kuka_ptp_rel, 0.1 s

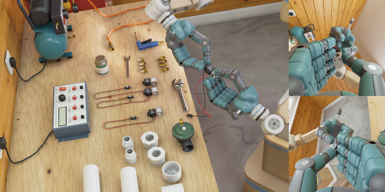R joints 30 47 86 -79 94 -102, 551 -259 1212, 10 82 -57, 58 -51 -63, 2, tips 0 -16 179, 43 12 183, 14 12 183, -14 12 183, -43 12 183. L joints 47 -9 26 118 -84 49, 564 -192 1170, -3 -90 43, -24 42 87, 12, tips 0 24 179, 43 -14 183, 14 -14 183, -14 -14 183, -43 -14 183. Torso joints 689. Camera 1689 514 2359, -52 -51 -69, -61 78 -11

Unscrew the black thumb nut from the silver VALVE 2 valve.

R: PTP_REL {A1 -0.83, A2 0.24, A3 0.13, A4 1.09, A5 -1.28, A6 -11.24}
R: GRIP(0.0)
L: PTP_REL {A1 0.03, A2 0.01, A3 -0.06, A4 0.02, A5 -0.02, A6 -0.02}
L: GRIP(0.1)
